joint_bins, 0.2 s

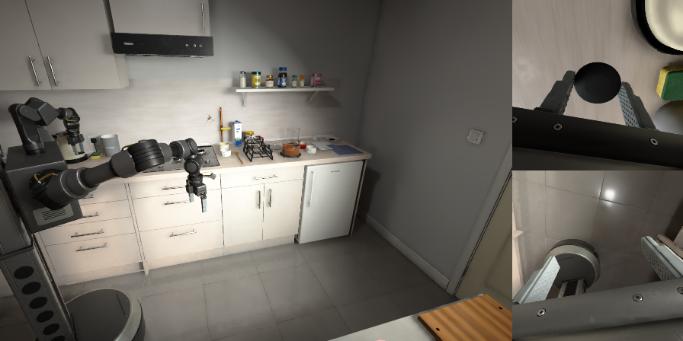R joints 120 39 -127 88 -74 24 134, 564 -387 997, 0 0 -100, 0 -100 0, 110. L joints 1 122 -41 79 -57 39 39, 250 779 1016, 0 0 -100, 63 78 0, 59. Torso joints 696. Base. Camera 103 -1330 1618, 61 69 -40, 75 -66 1

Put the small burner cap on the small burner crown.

126 126 127 123 129 130 125 255 123 127 132 126 128 129 129 113 128 139 128 126
